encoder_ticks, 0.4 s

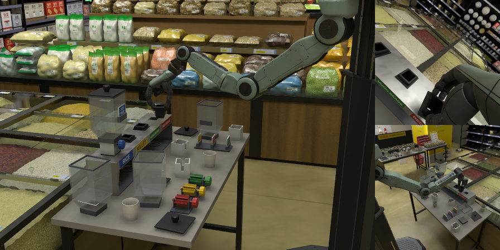R joints 52 46 69 16 -82 -25, 599 -535 937, -1 1 -100, 91 -41 -1, 43, tips 20 23 148, 31 85 150, 9 86 150, -14 52 67. Torso joints 603. Base. Camera 1031 1436 1512, -26 -91 -32, -96 28 -1
2634,2567,2831,2233,1120,1766,43,20,23,148,31,85,150,9,86,150,-14,52,67,603,0,0,2048

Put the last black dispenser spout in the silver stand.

2638,2644,2660,2176,1243,1836,29,24,55,140,29,68,146,7,70,145,-14,52,67,603,0,0,2048
